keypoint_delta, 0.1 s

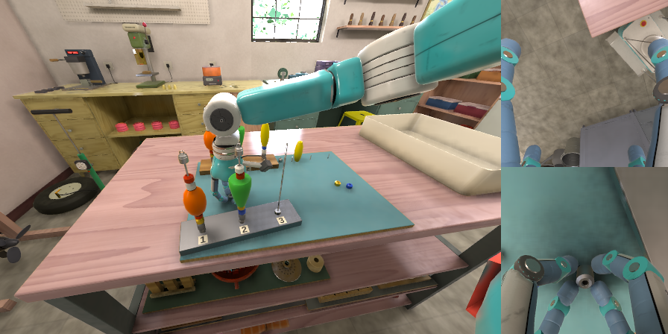R -51 311 321, 0 100 0, -84 0 -54, 21, tips 0 -17 123, 18 0 123, 0 17 123, -17 0 124. L -429 -63 117, 0 100 0, 85 0 53, 126, tips 0 73 123, 73 0 123, 0 -73 123, -73 0 123. Base. Head -32 34. Camera 340, 0 57 82, 100 0 0

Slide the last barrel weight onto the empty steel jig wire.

R500503500492501495507501504t500504500i495500500m500495500r506500500 L500500500 B500500500 E500500
